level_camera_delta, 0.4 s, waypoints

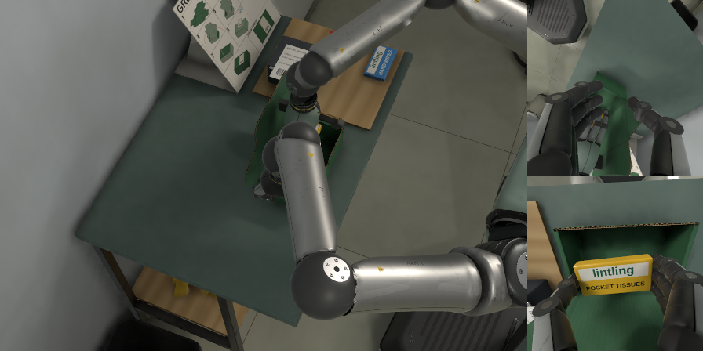R 23 1458 956, 0 100 1, -37 1 -93, 100, tips 0 -60 146, 23 57 147, 0 58 147, -23 58 147. L -25 1356 749, -2 98 20, -99 0 -11, 36, tips 0 28 145, 23 -26 146, 0 -26 146, -23 -26 146. Base. Camera 2371, -4 86 51, 100 5 0

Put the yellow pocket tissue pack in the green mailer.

R493579487500500500485t500516501i500490501m500491501r500490501 L500500501500500500501t500500500i500500500m500500500r500500500 B500500500
